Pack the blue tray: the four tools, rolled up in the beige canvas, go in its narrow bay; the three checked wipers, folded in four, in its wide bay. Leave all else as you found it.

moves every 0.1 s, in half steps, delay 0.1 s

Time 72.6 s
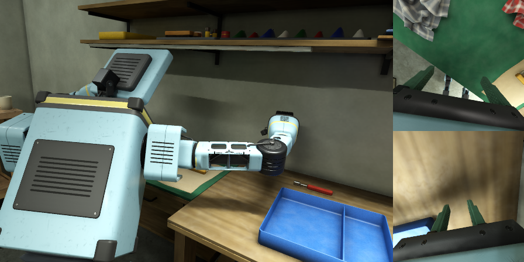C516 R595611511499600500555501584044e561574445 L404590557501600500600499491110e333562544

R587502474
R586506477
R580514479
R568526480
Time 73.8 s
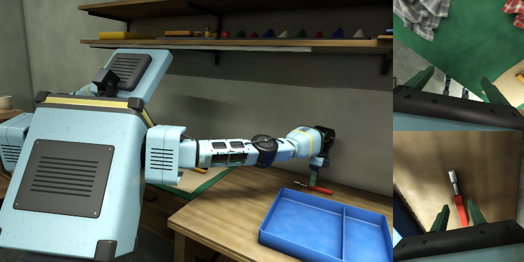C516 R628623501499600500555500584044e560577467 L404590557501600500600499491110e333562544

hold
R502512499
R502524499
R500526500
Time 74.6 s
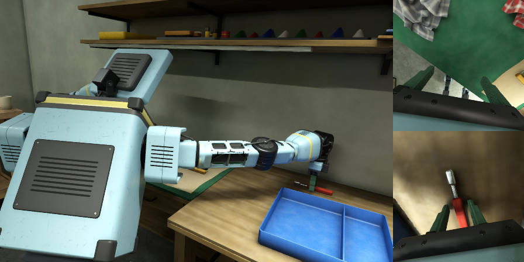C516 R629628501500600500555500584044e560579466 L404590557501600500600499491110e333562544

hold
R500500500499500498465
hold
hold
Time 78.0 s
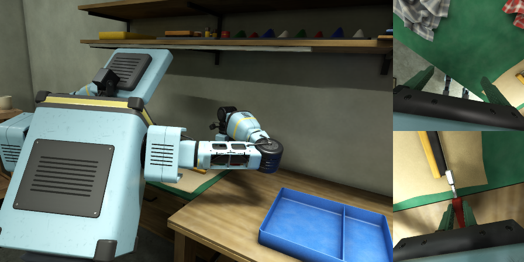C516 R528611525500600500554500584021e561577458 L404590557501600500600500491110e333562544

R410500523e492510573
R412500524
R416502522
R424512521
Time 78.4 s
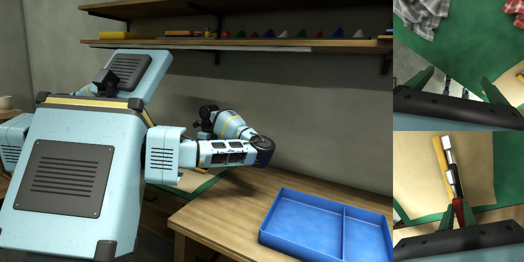C516 R508611530500600500554500584021e558580476 L404590557501600500600499491110e333562544

R437520520
R453528518
R467530514
R479526511
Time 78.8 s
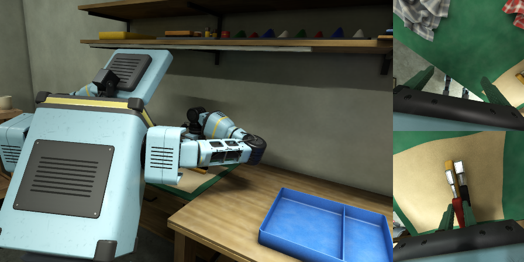C516 R497616534500600500554500584021e554583486 L404590557501600500600499491110e333562544

R484520509
R492512506
hold
hold
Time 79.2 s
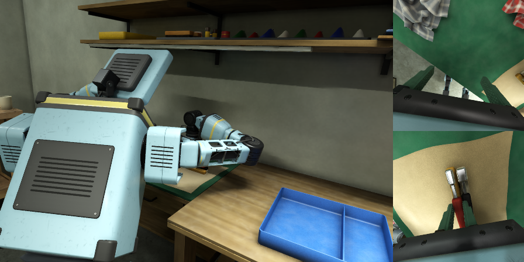C516 R495619535500600500554500584021e553585488 L404590557501600500600499491110e333562544

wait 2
R500500500
R500502500
R499504498
R499504498
R500504500
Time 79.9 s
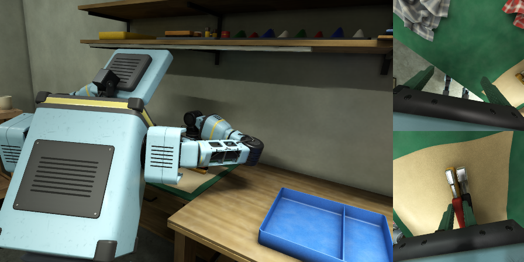C516 R495620535500600500554500584021e553585488 L404590557501600500600499491110e333562544

R500500500
hold
hold
hold
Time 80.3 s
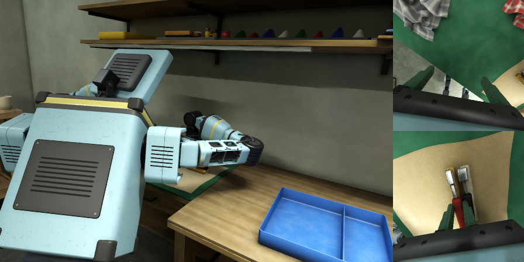C516 R495620535500600500554500584021e553585488 L404590557501600500600499491110e333562544

hold
hold
R500500500500500500514
R500500500500500500508
hold
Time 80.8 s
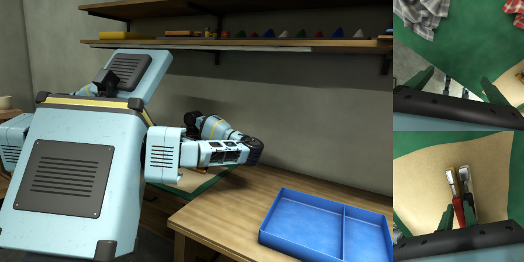C516 R495620535499600500554500584035e553585488 L404590557501600500600499491110e333562544

hold
hold
hold
R500484500500500500503
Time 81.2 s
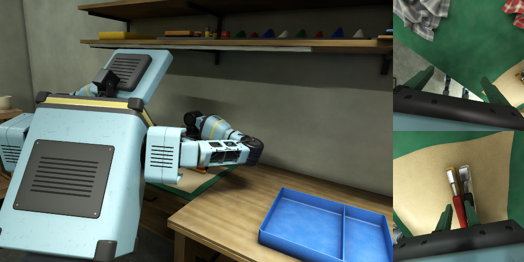C516 R495620535499600500554500584029e553585488 L404590557501600500600499491110e333562544

R500470500500500500507
R500460500
R500456500e497474508
R501458502e498466505
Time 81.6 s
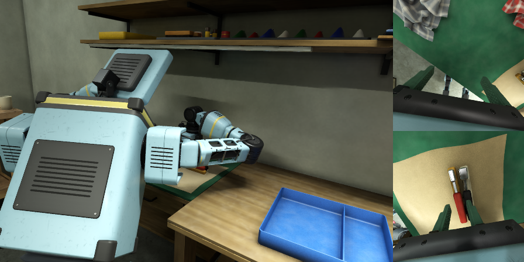C516 R495612535499600500554500584036e553581489 L404590557501600500600499491110e333562544

R500464500500500500504e499468503
R500472500e499480503
R500480500
R500490500
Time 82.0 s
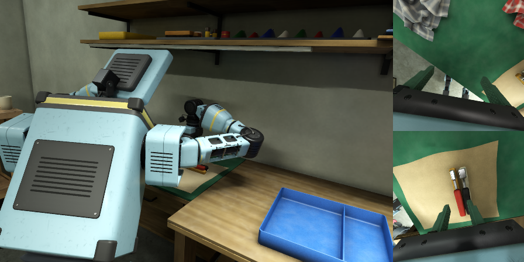C516 R495605535500600500554500584040e553576490 L404590557501600500600499491110e333562544

hold
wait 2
B500500496
B500501486
R500500500 B500502472
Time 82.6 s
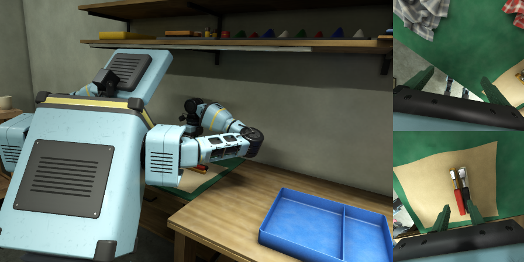C516 R496605534500600500555500584040e553576487 L405590557501600500600499490110e335562545

B500502457
B499503445
B499504436
B499504432
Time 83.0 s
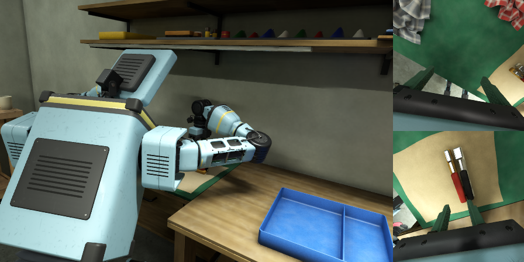C516 R508605521500600500566500575040e558576464 L421590557501600500597499476110e352562556

B500504430
B500504432
B500504436
B499503445
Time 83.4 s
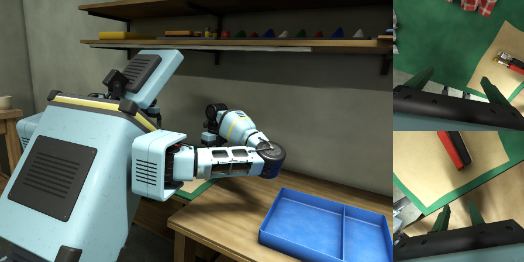C516 R522605500500600501580500559040e559576433 L445590553500600500590500456110e376562566

B499502456
B500502470
B500501485
hold
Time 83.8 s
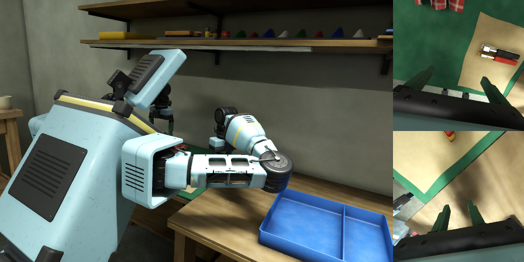C516 R527605486500600501587500549040e557576419 L458590548500600500584500446110e389562569

hold
hold
hold
hold
L501500497
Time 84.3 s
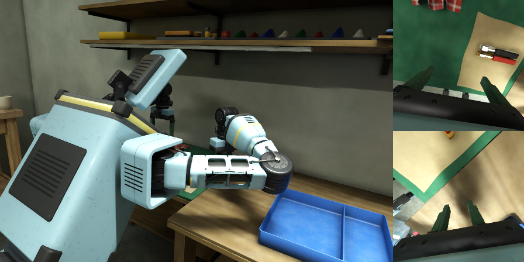C516 R527605486500600500587500549040e557576419 L458590548501600500584499446110e388562569

L502502495497500499500
L505502491493498499500
L508502488488498498500e501502502
L511504480486498497500e498500501
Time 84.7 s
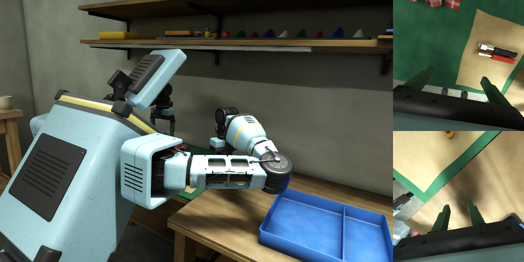C516 R527605486500600501587500549040e557576419 L459590546502600495584496447110e389563569

L511504476483496496500
L514502472479494496500e499504503
L519500468474492496500e501498502
L520496465472492495500e498500501
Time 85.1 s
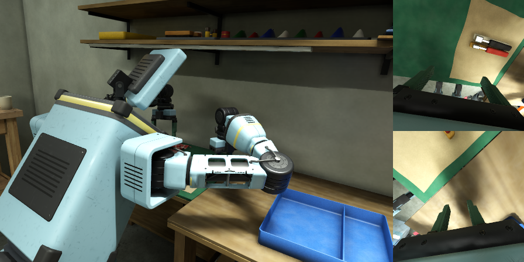C516 R527605486500600500587500549040e557577419 L462591540505598479586485452110e389563569

L523492462467490494500e503508501
L527490460463488494500e503506501
L531486456461486495500e504506500
L534476457458482494500e503510501
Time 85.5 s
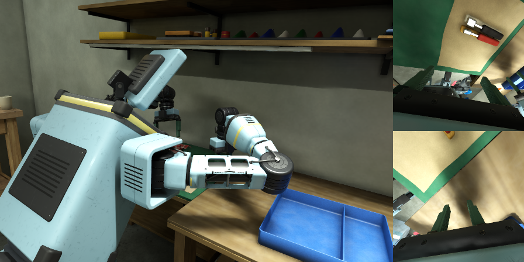C516 R527605486500600501587500549040e557577419 L468589531512588454589470466110e389564569

L537470458455480495500e503510501
L542464465451476497500e498504501
L548458469449474498500e498508501
L552446478446470497500e501512502
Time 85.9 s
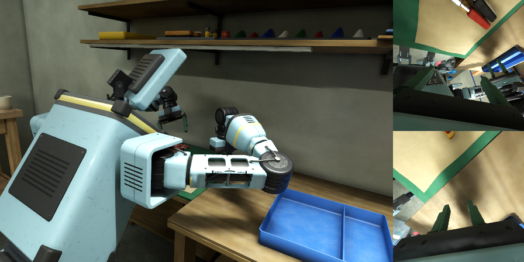C516 R527605486500600501587500549040e557576419 L477580523525566429592460495110e390566569

L555442487443468498500e501512502
L560436503440466502500e503514501
L564430518439462504500e504510500
L567434535437460505500e503510501
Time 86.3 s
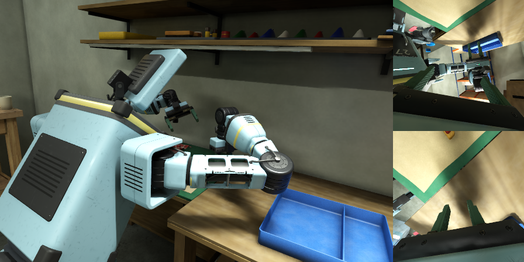C516 R527605486500600501587500549040e557576419 L490566523545531416588469536110e391568569

L569434551433458506500e503512501
L570440573430456510500e503514501
L569448592429454512500e503512501
L566462609428452515500e501516502
